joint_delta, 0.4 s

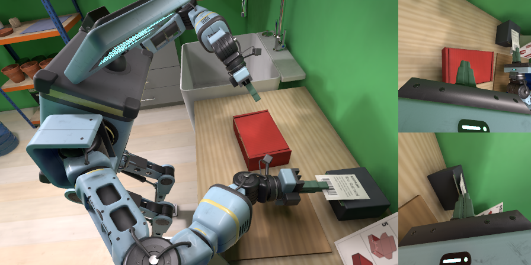R joints 113 59 -103 108 -16 -52 18, 680 -311 892, 99 0 -13, 13 -1 99, 0. L joints 144 30 -105 107 81 -52 84, 575 29 959, 47 -38 -80, -11 -92 37, 0. Torso joints 329. Base. Camera 415 -632 1460, -7 72 -69, 99 -3 -14

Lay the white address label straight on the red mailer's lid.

R542556516598568472434500 L500500500500500500500501 B500500500
